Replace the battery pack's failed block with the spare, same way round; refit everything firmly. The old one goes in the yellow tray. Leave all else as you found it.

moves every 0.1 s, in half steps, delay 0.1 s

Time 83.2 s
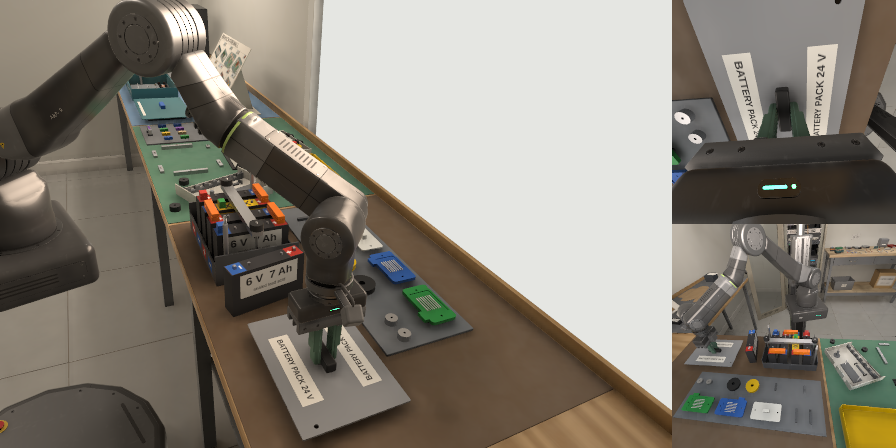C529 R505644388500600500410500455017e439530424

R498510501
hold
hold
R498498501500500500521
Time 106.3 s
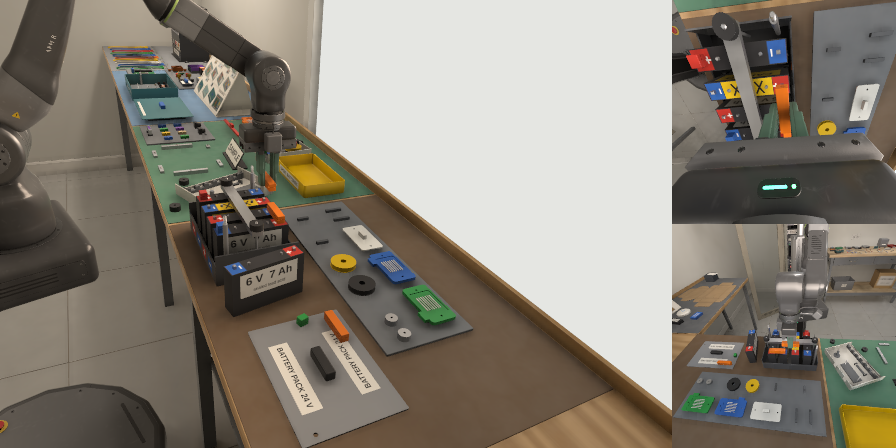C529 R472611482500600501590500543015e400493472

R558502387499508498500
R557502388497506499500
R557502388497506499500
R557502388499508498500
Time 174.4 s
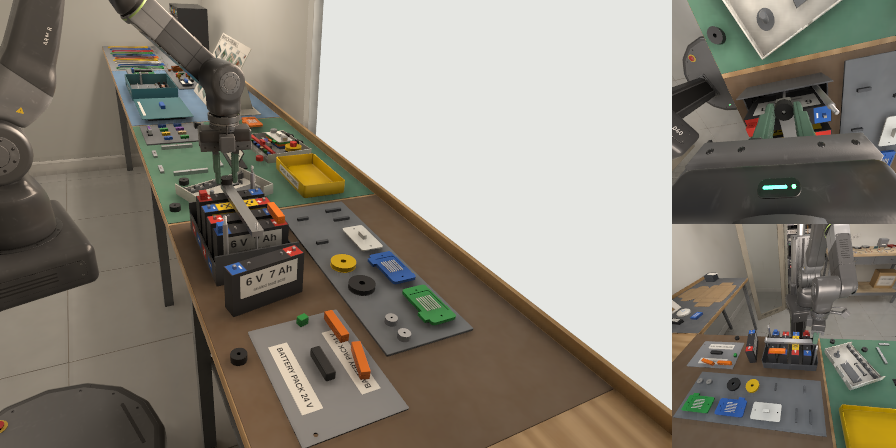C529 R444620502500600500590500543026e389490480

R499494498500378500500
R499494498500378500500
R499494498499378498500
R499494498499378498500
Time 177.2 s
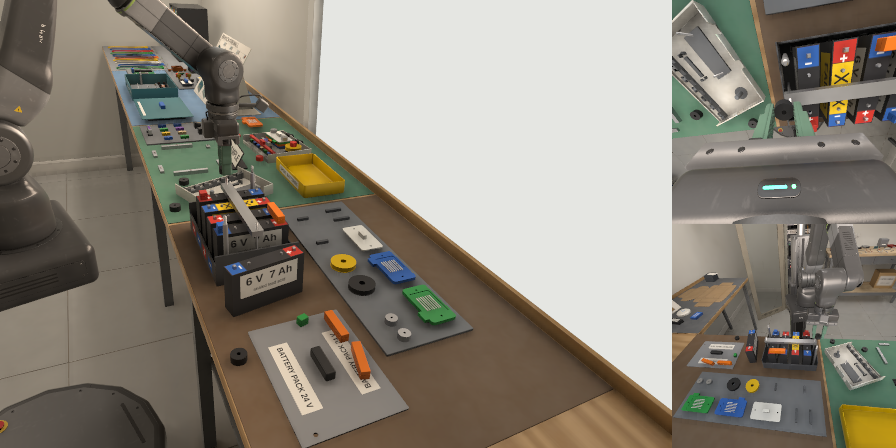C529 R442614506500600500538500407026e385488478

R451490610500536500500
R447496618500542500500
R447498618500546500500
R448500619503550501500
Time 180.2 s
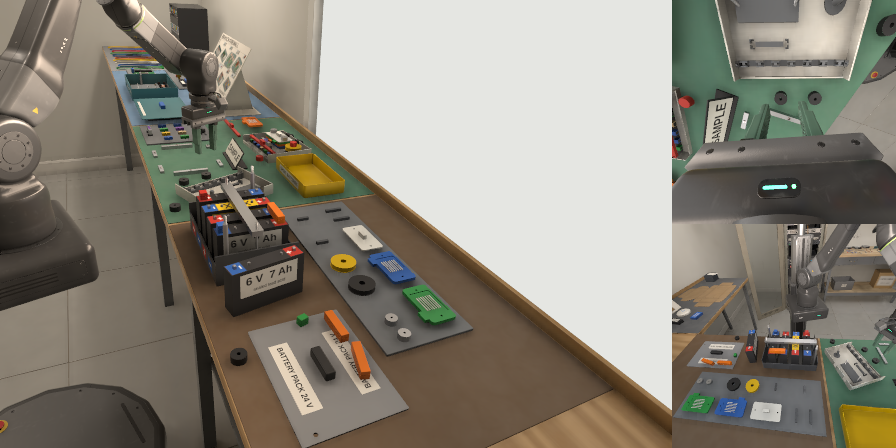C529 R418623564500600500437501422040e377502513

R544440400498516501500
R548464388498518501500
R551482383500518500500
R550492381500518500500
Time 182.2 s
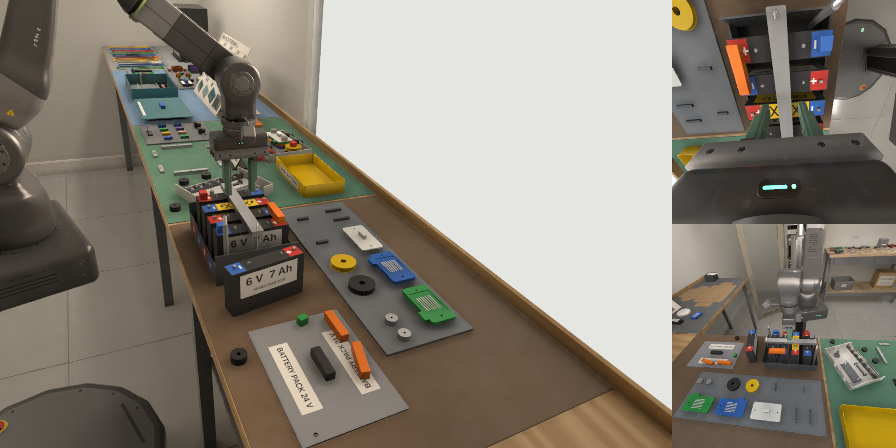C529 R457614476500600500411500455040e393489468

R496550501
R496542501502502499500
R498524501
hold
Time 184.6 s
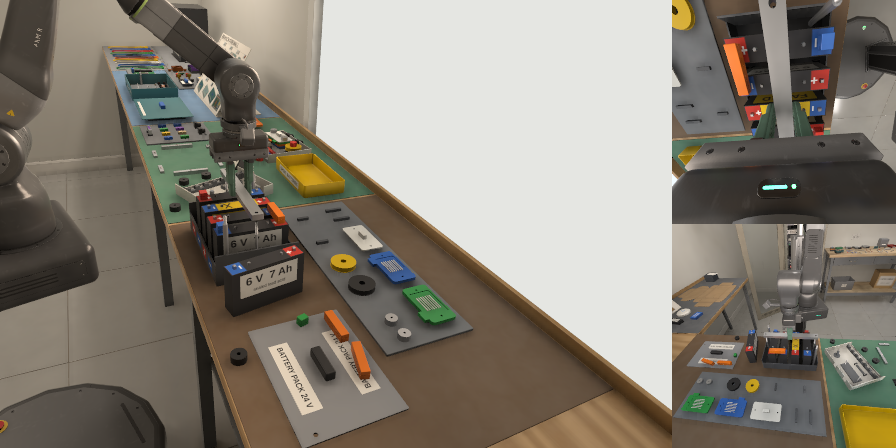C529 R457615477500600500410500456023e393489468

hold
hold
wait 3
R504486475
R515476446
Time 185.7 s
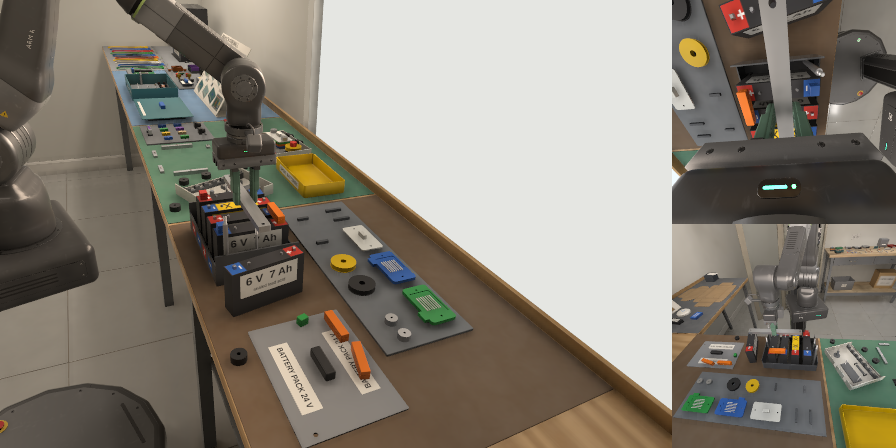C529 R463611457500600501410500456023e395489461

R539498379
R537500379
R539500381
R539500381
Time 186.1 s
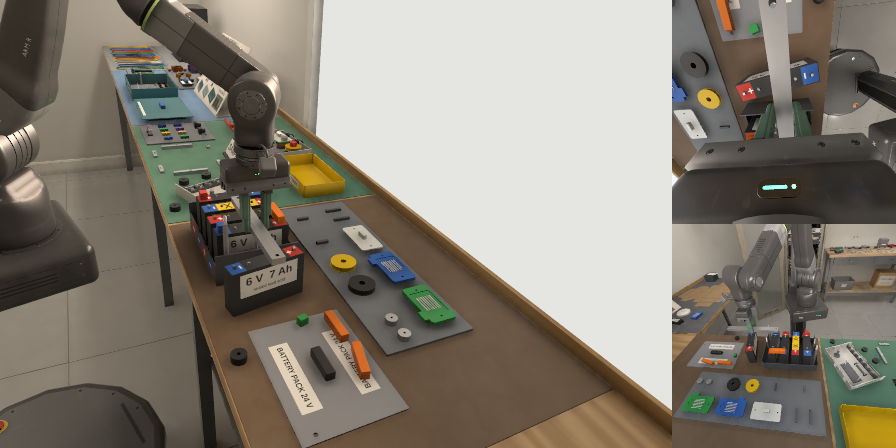C529 R472611431500600501410500456023e403492450

R539502381
R538506383
R537520386
R536536390
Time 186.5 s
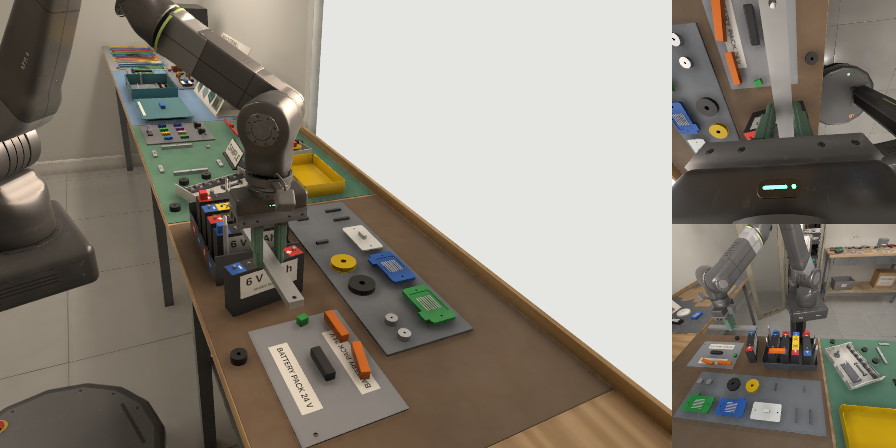C529 R481613406500600501410500456023e412498438

R533560404
R526582423
R515600452
R507606477
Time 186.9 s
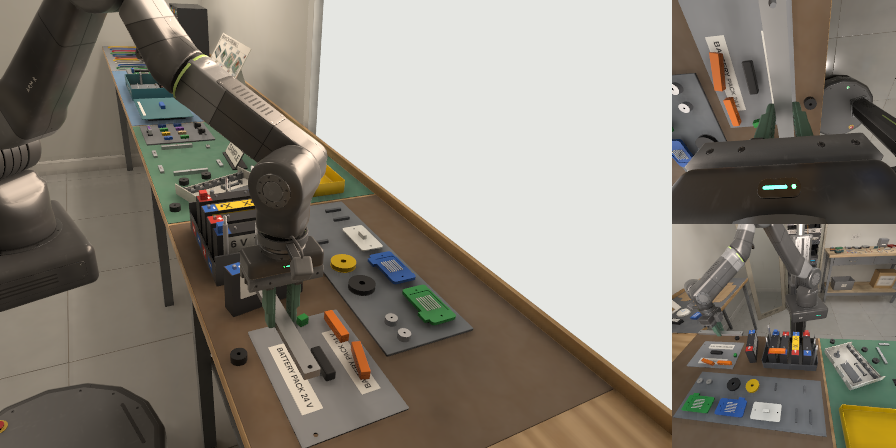C529 R488628386500600500410500456023e423511426

R501588496
R498562501
R497538503
R497524503
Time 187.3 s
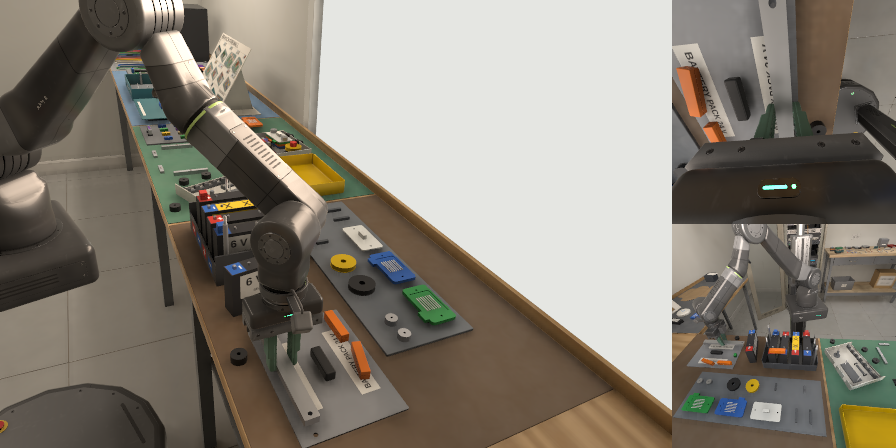C529 R488645385500600500410500456023e432521422

R498512501
R498502501
hold
hold
R498500501500500500519
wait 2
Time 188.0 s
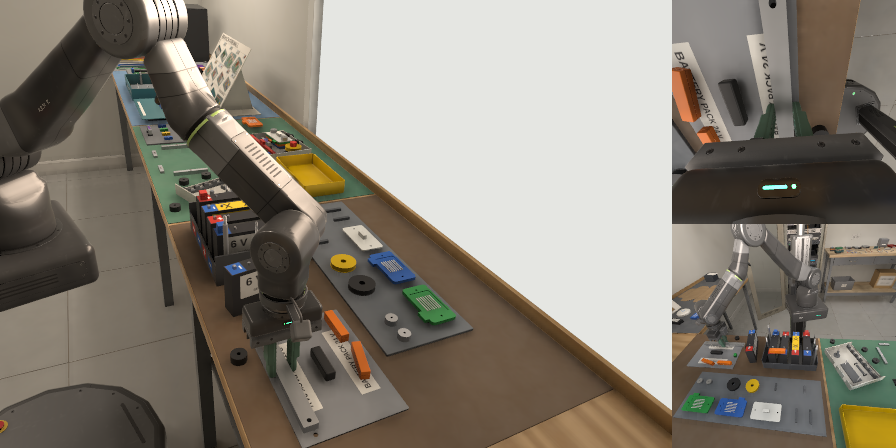C529 R488647385500600500410500456023e433524421

hold
hold
hold
R498480501500502500500
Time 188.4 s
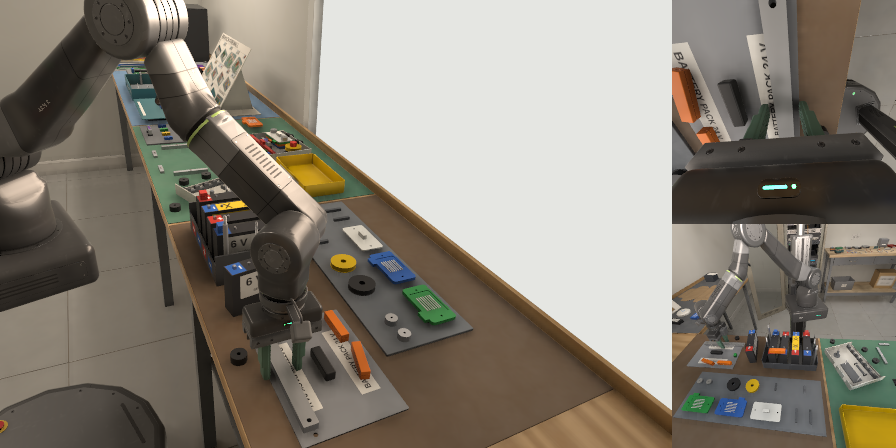C529 R488648385500600500410500456042e433524421

R498448501500508500500
R498414505499518498500
R493390511500528500500
R489382525500534500500
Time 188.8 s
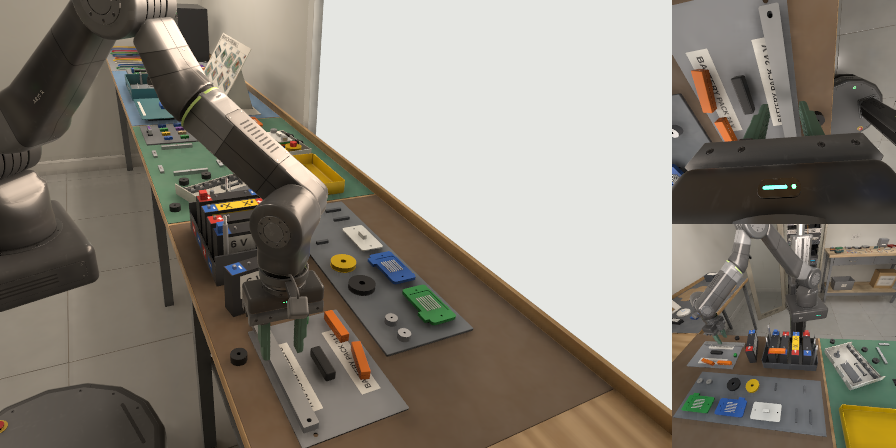C529 R488635385501600500406501465042e429518423

R483386544500538500500
R475400568500542500500
R467420588501544502500
R462446604501546502500
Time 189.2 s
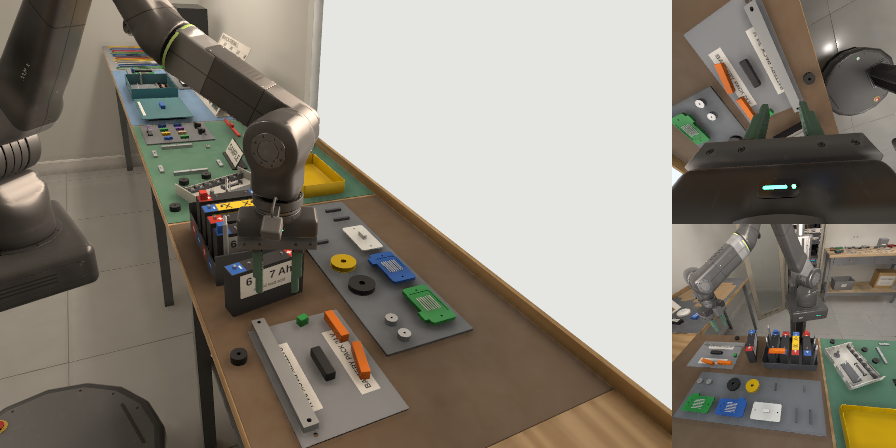C529 R484612396501600500400501493042e417504431

R459470614500548500500
R456486619502550499500
R456494619502550499500
R456498619501550502500
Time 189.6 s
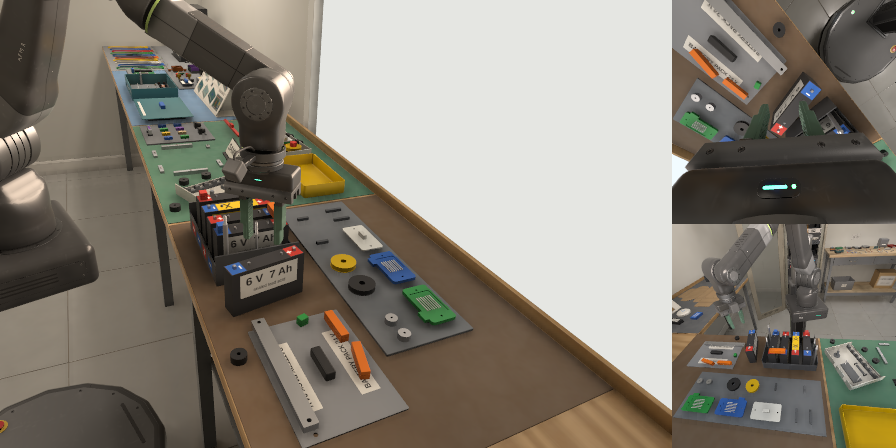C529 R476606421501600500404501529042e405494443

R456500619501550502500
R454500619502548499500
R454498619502548499500
R456500619502546499500
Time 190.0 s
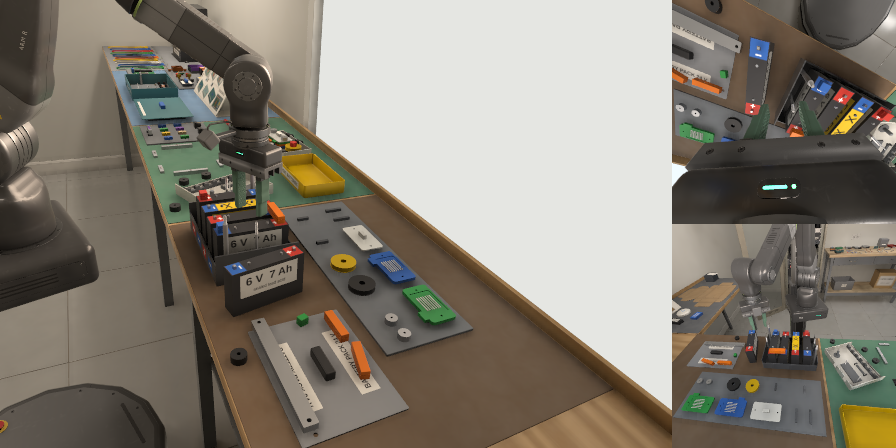C529 R466606446501600500421501561042e397489454

R457506621502544499500
R458516618503540501500
R459530614501536502500
R466548592501530502500
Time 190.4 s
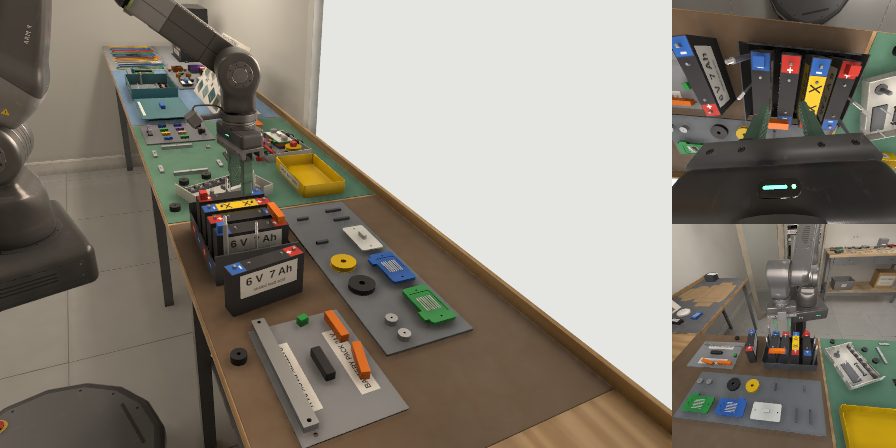C529 R457609471500600500443500582042e390487463

R478562558502522499500
R490552527502514499500
R496526508
hold
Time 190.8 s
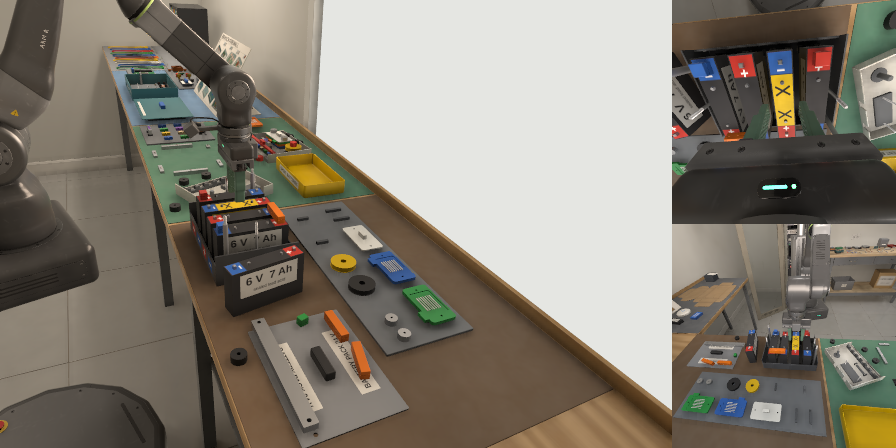C529 R454620482500600500456500590042e394490472

R497498499
hold
hold
R500508500
R500520500
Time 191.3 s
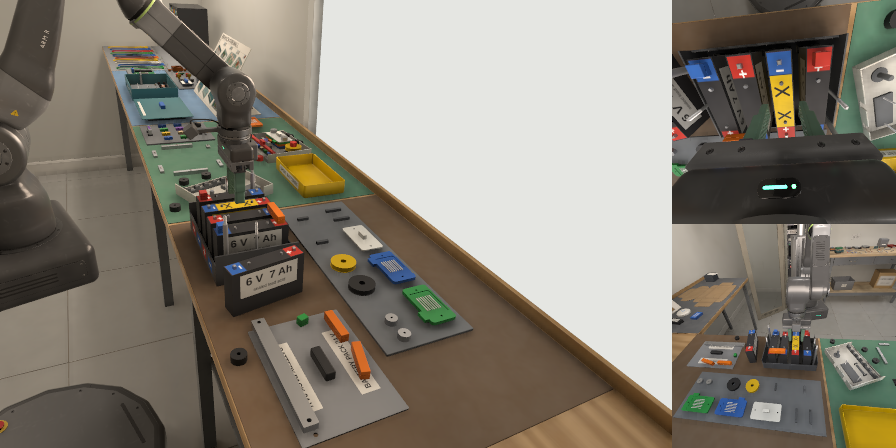C529 R453620482500600500456500590042e395490472

R499528498
R499532498
R499534498
R498532501
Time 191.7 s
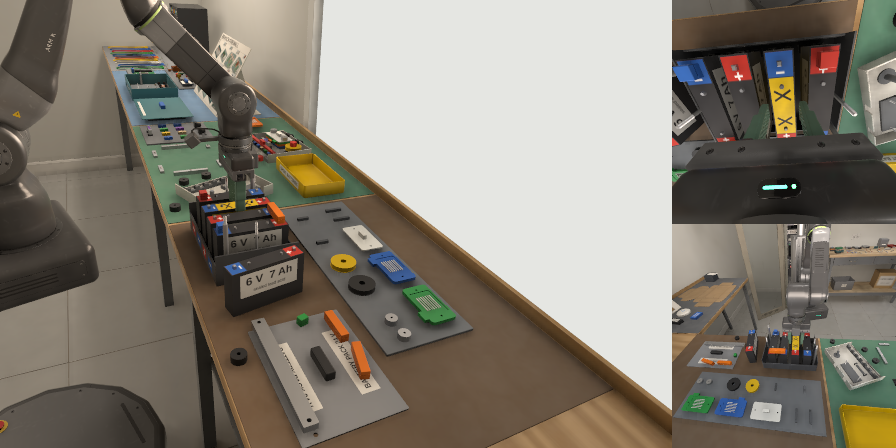C529 R454625482500600500456500590042e399493474

R498518501
hold
hold
R497498499500500500460
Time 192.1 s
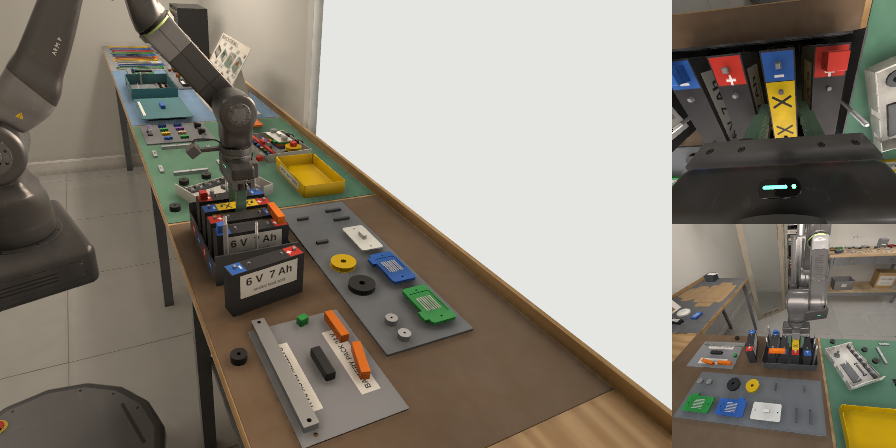C529 R454630482500600500456500590042e402495475

R497500499500500500460
R497500499500500500460
hold
hold
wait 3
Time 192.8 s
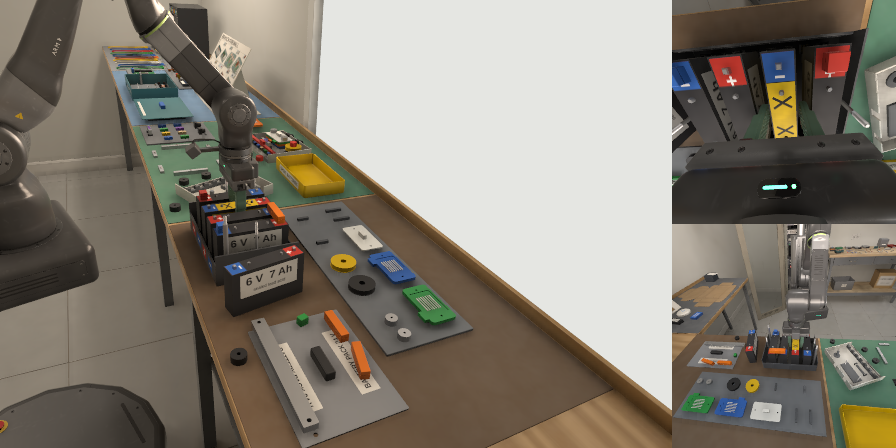C529 R454630482500600500456500590036e402495475

R500498500500500500490
R500498500500500500490
R500492500500500500490
R500484500
R498466501
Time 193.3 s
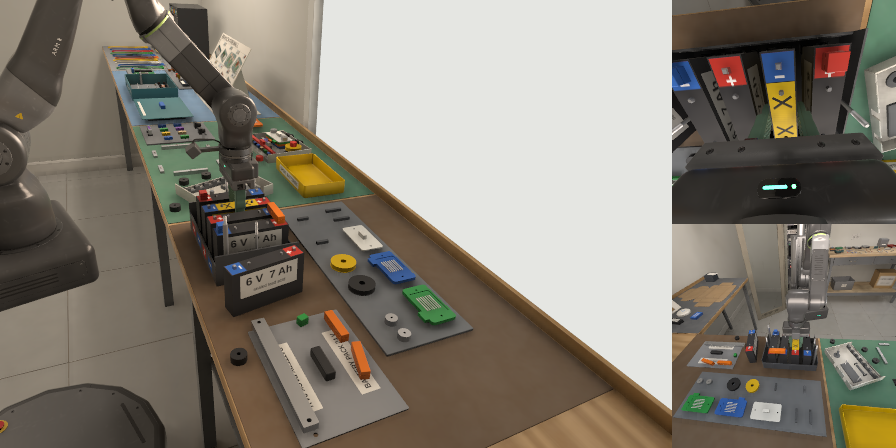C529 R454630482500600500456500590034e402495475

R497446499
R497440499
R497462499
hold
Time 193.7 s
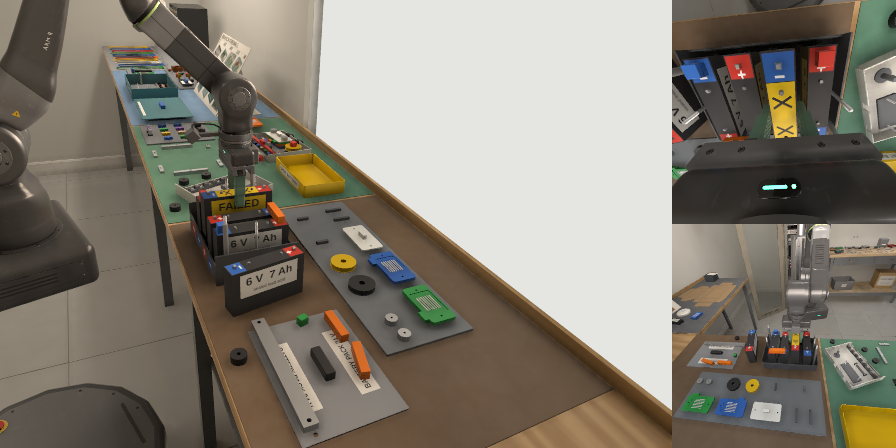C529 R454621482500600500456500590034e396491473

hold
hold
R497458499
R498422501
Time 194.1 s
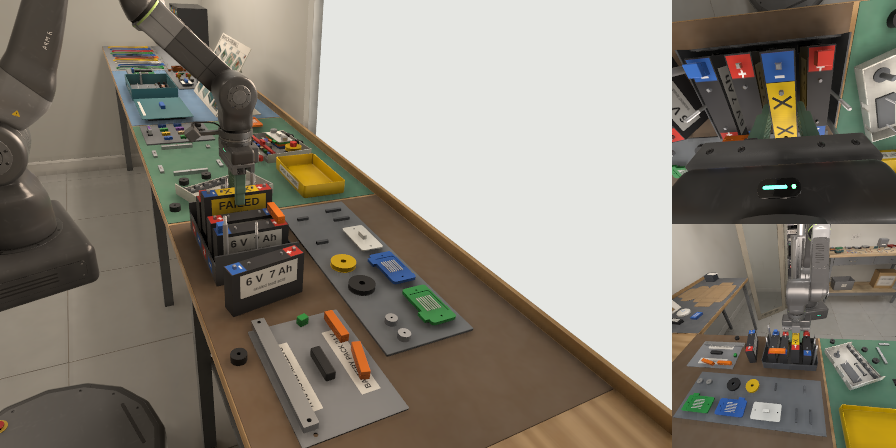C529 R454621482499600500456500590034e396491472

R498390501
R500380506501496497500
R514388535501482497500
R528410571500470500500
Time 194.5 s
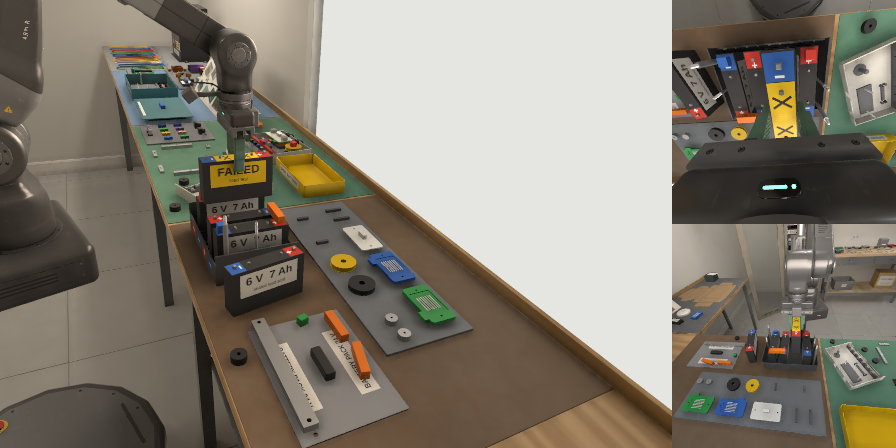C529 R454599483500600500453500588034e384485467

R541442600500460500500
R545466613501456497500
R547482617501452497500
R545488618501448497500
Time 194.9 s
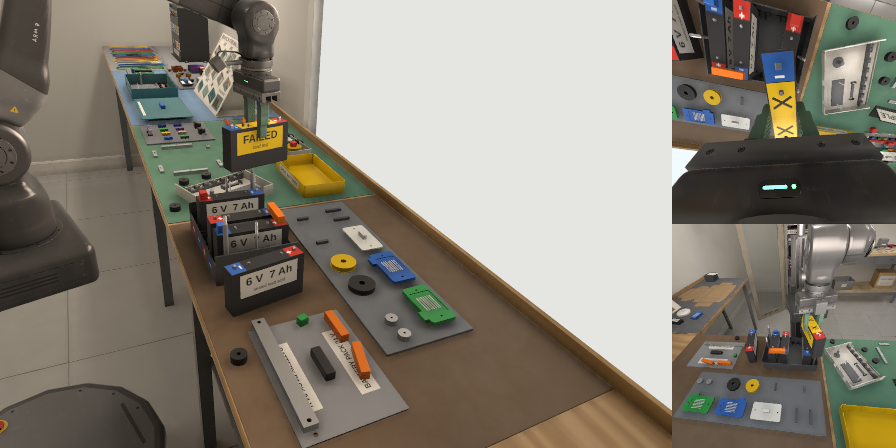C529 R463589505500600500429500571034e385487473

R544492616500444500500
R546492615500444500500
R547492617502444499500
R546492615501444497500
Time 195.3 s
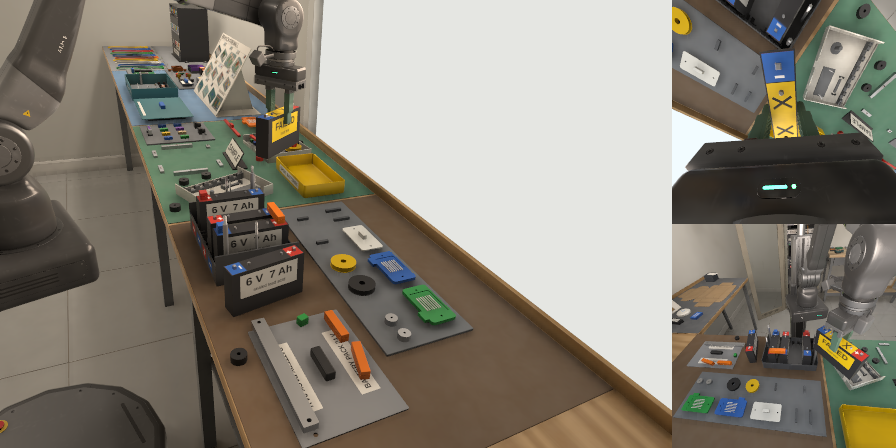C529 R473589530499600499407500536034e396495487

R546496615501444497500
R546502615502444499500
R545516612502446499500
R543532606501450497500
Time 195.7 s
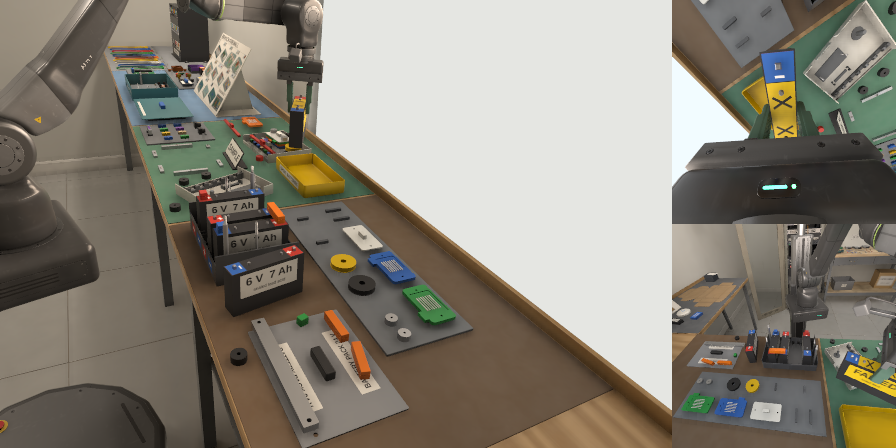C529 R483590555499600500400499495034e406510503

R537558589501454497500
R528580569502458499500
R516584539500468500500
R508570516500478500500
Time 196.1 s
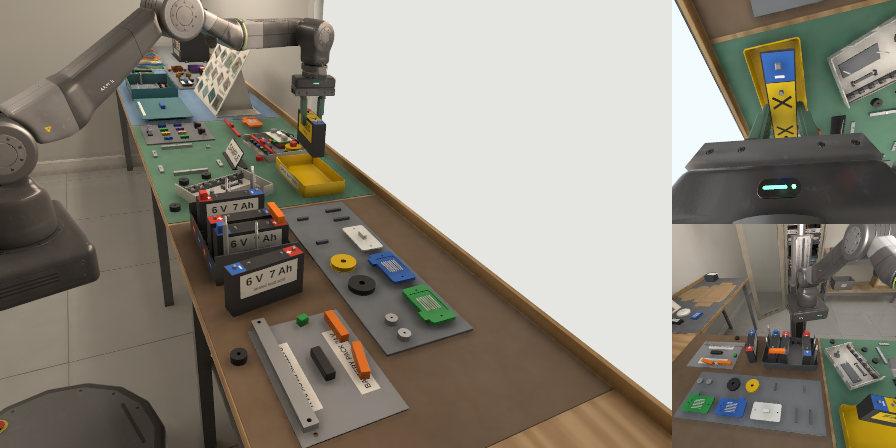C529 R491606573500600500407500463034e415532517

R501534502500488500500
R499506498
R499490496501500497500
R497490497
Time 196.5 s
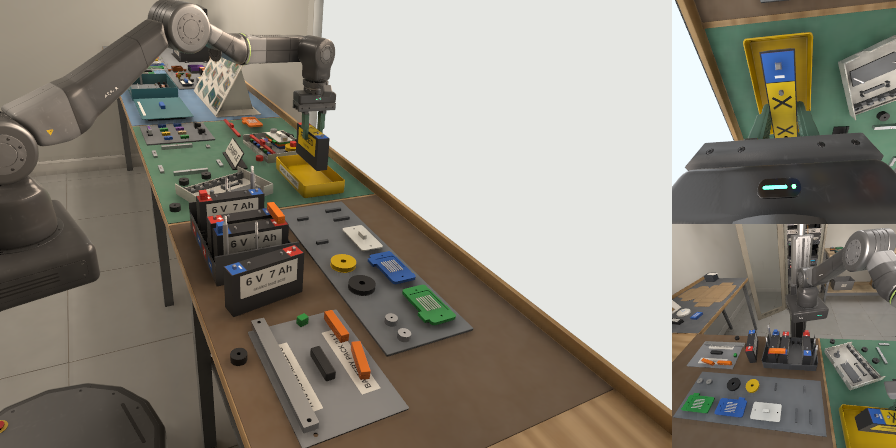C529 R491614574500600500410500456034e417538520

hold
R498494501
R499516509
R497540516
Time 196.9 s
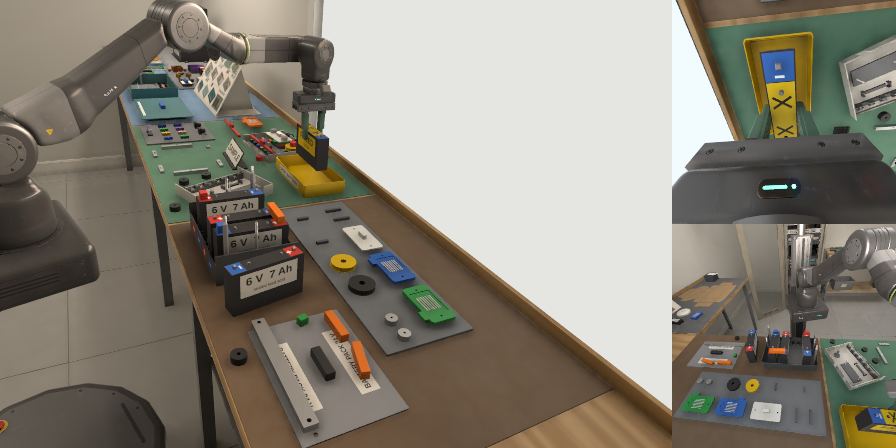C529 R491614574500600500410500456034e417538520

R496556512
R497558503
R497538497
R499514496
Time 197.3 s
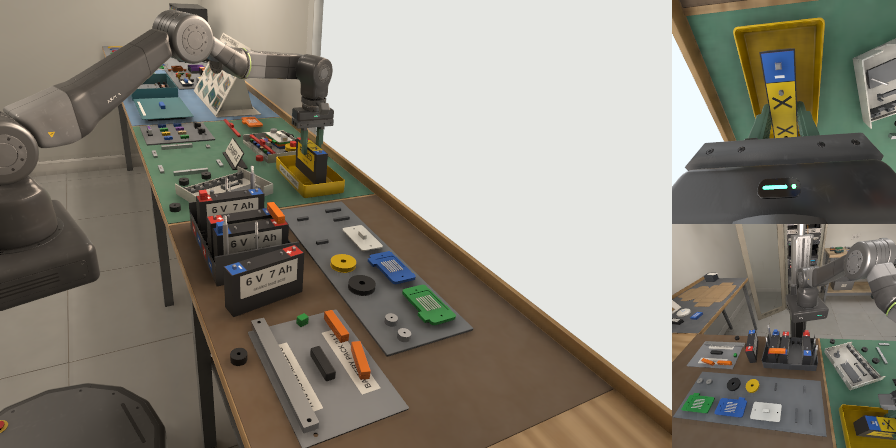C529 R491628577500600500410500456034e418544523

R499500496
R499500496
hold
hold
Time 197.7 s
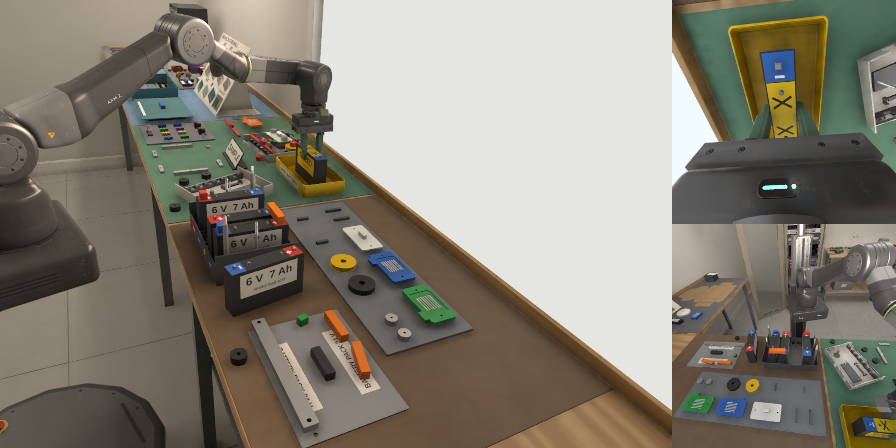C529 R491630577500600500410500456034e418545523

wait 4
R499492496
hold
hold
hold
R497500499500500500520
hold
hold
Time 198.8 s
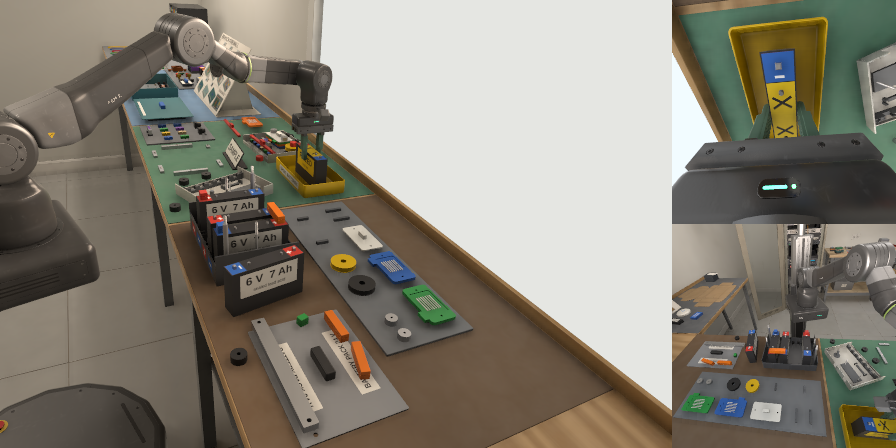C529 R491630576500600500410500456034e419546523

hold
hold
R499500498
R499480498
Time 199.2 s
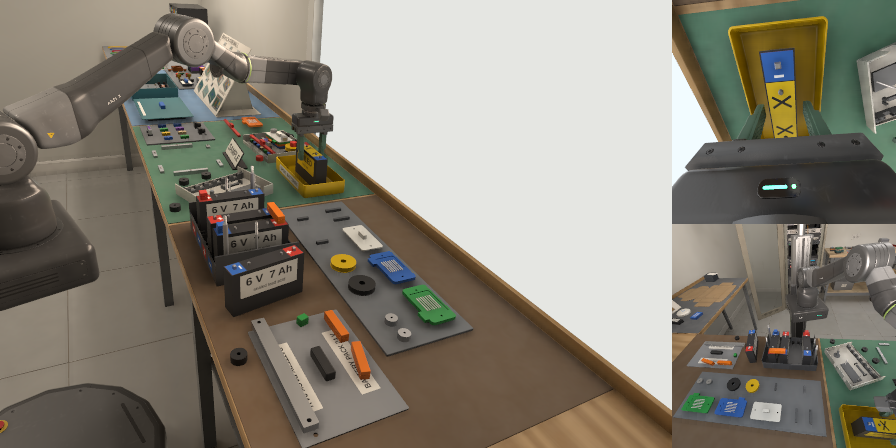C529 R491630576500600500410500456054e419546523

R499448498
R496422482500504500506
R493412454500512500500
R489424419500520500500
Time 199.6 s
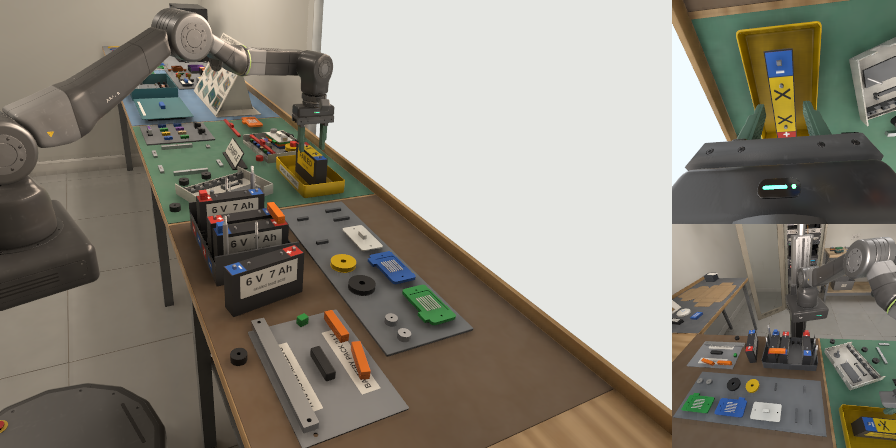C529 R491621576500600500410500457054e417541522

R488450392500524500500
R487474377500528500500
R486488374501530502500
R484494374501532502500
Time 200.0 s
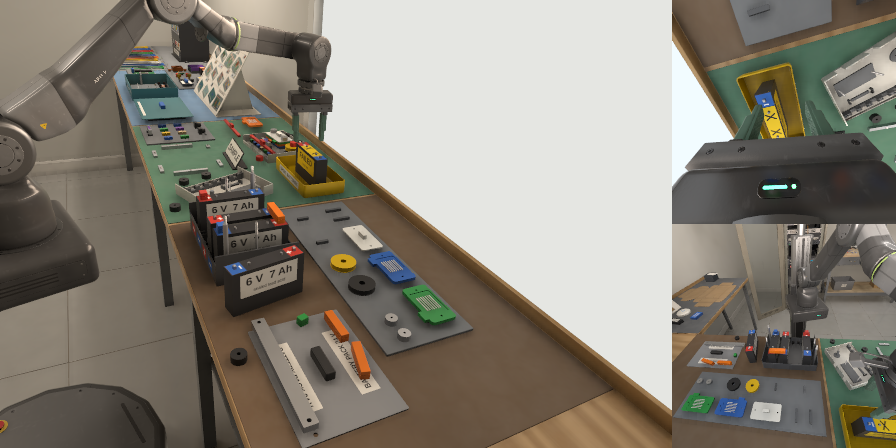C529 R489610555501600500404501473060e414521508

R484498374498534501500
R484498374498536501500
R486498374500538500500
R486498374500538500500
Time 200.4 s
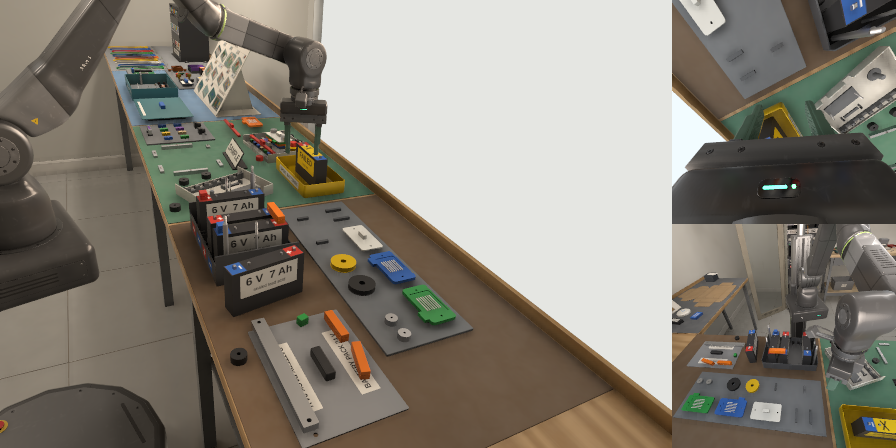C529 R486609528500600500400500498060e411508494

R484498374498538501500
R484498374498538501500
R484498374498538501500
R484498374500538500500
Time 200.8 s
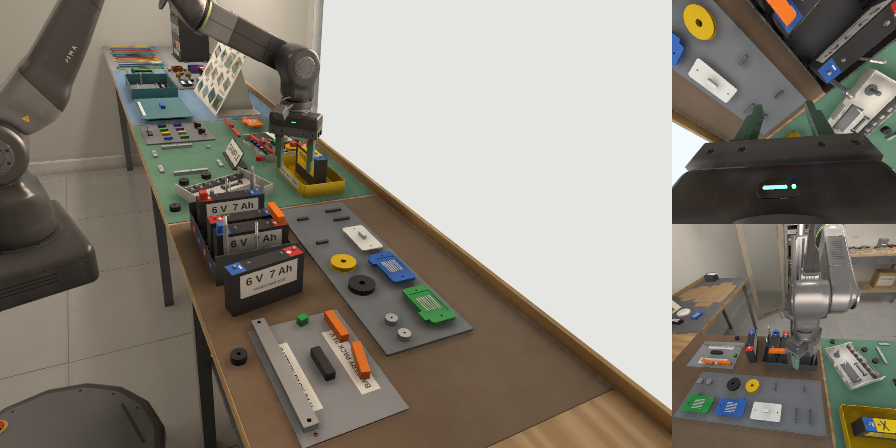C529 R483609501500600501403500526060e408500480

R484498374500538500500
R484498374498536501500
R484498374498534501500
R484500374498534501500
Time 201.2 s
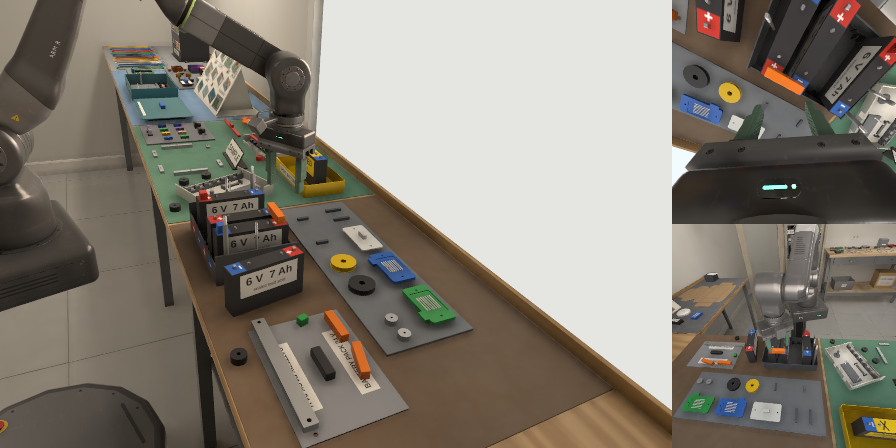C529 R480609474500600501415499552060e406495468

R484504374500532500500
R486512378499530498500
R484522381497528499500
R486538399498524501500
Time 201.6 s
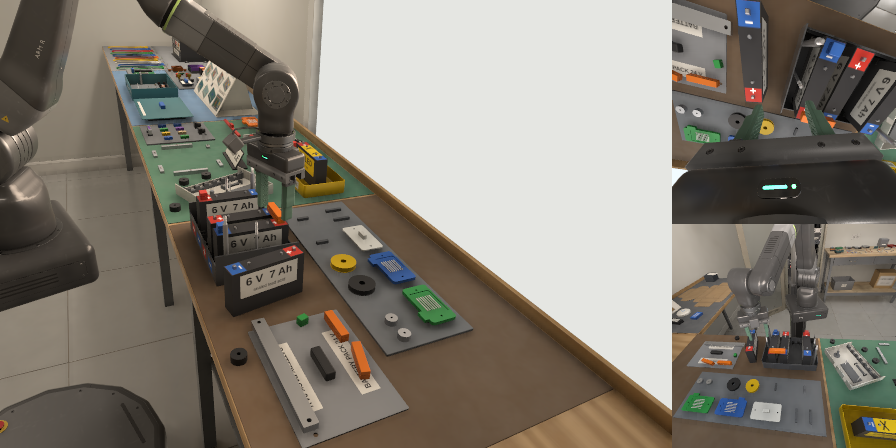C529 R478611447500600501429499571060e406494456

R490552429498518501500
R494546464498512501500
R496522489
hold
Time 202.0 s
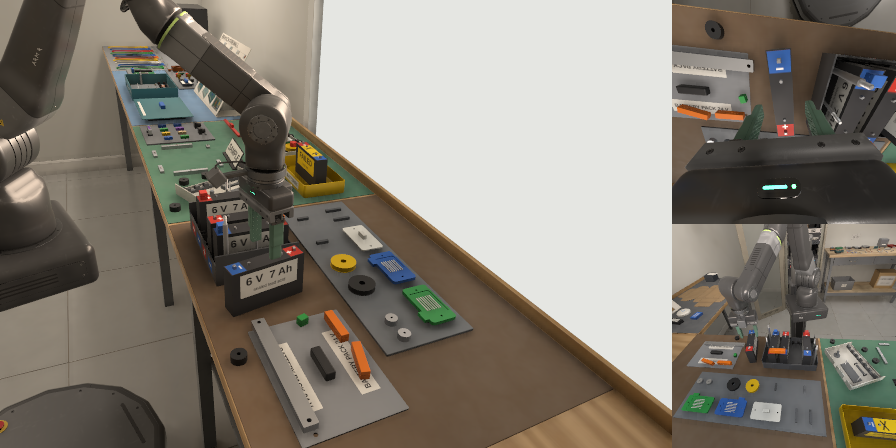C529 R476620431500600500440500580060e411497449

hold
R498498501
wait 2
R497498503
hold
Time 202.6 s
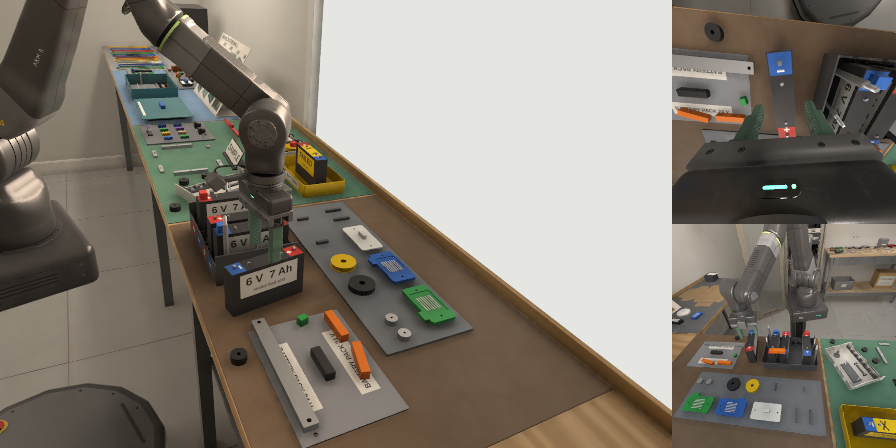C529 R476621430500600500441500580060e412498449

hold
hold
R500508500
R500520500
R500528500
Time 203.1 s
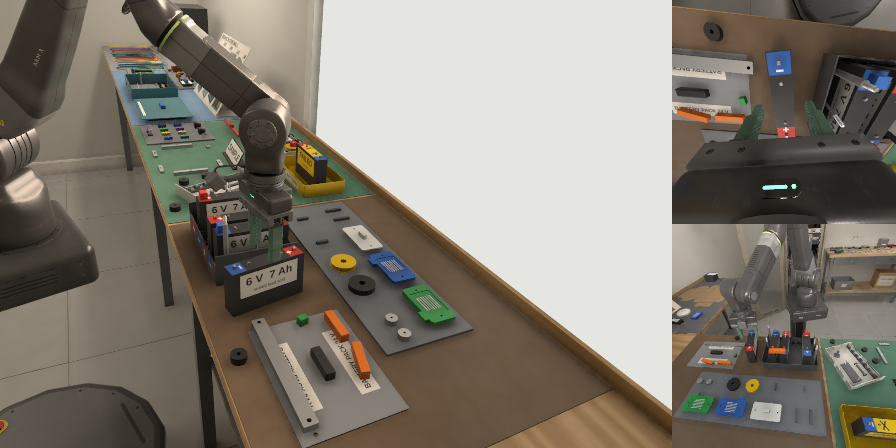C529 R476622431500600500441500580060e412498449

R498532501
R498532501
R496530501
R498518501
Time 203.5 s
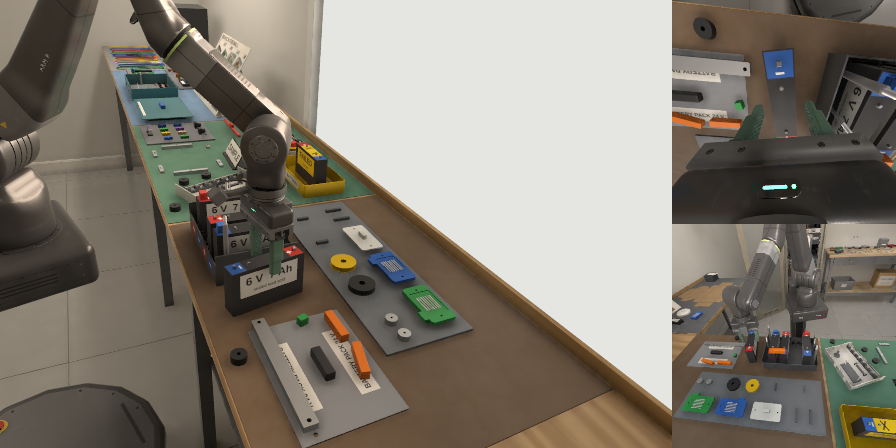C529 R476628431500600500441500580060e417501449

R498506501
hold
R496498501500498500460
R496498501500498500460
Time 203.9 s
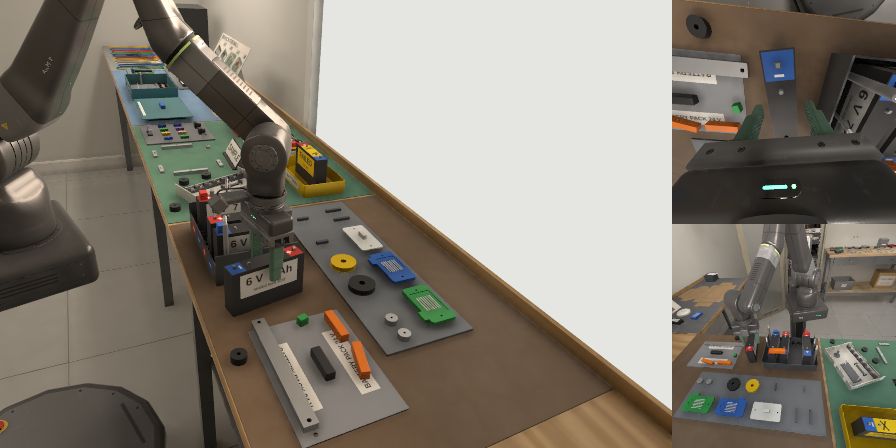C529 R476631431500600500441500580060e418502449

R498498501500500500460
hold
R497498499499500498460
R496498499499500498466
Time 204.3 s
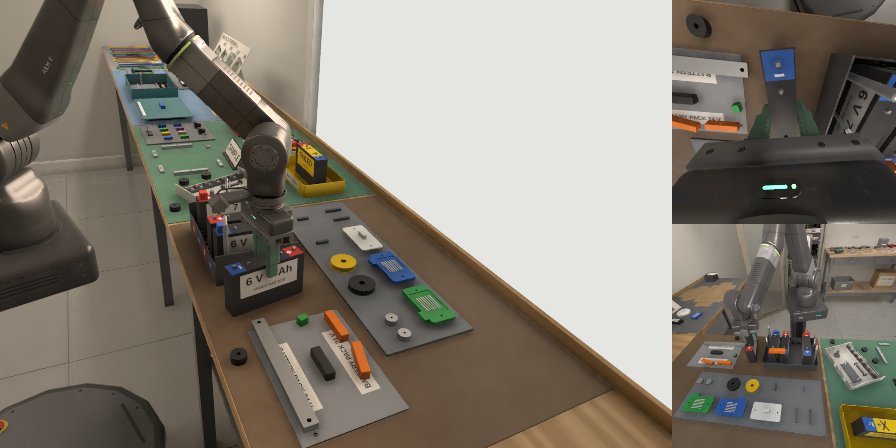C529 R476631431500600500440500580034e418502449

hold
R497490499
R497480499
R498462501
R496448501
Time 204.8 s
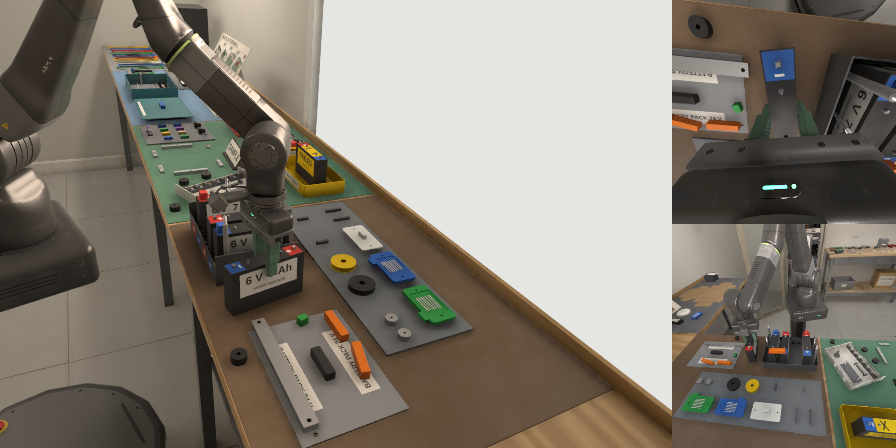C529 R476630431500600500440500580034e417502449

R498452501
hold
hold
hold
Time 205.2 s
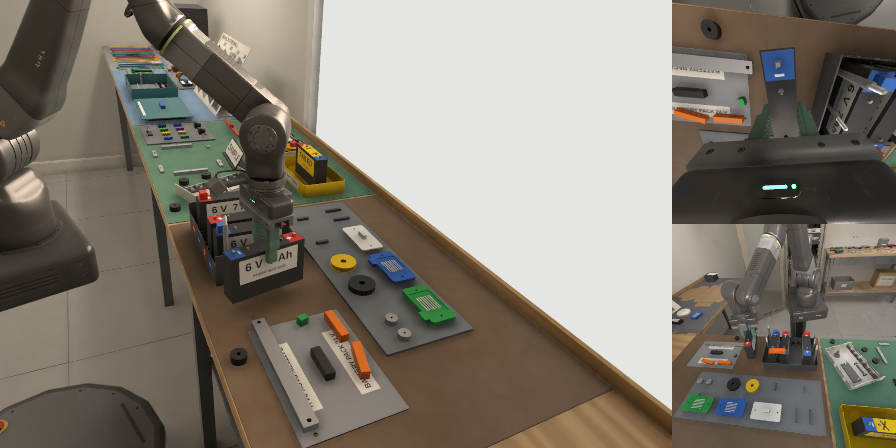C529 R476623431500600500440500580034e413499449

hold
R496458501
R496420501
R494388506502502499500
